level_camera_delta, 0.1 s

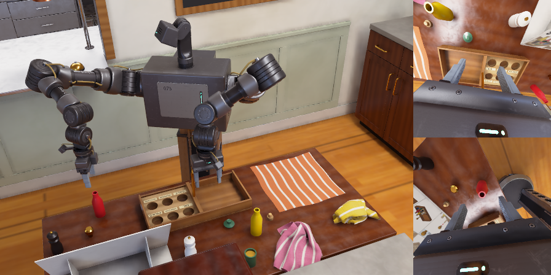R -505 1072 1284, 0 100 0, -2 0 100, 72. L -40 1035 1196, 0 100 0, -97 0 -26, 72. Base. Camera 1272, -3 57 82, 100 4 0

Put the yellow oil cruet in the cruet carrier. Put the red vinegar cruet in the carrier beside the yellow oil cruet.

R501511500500499500500 L547512491499490499500 B500500500
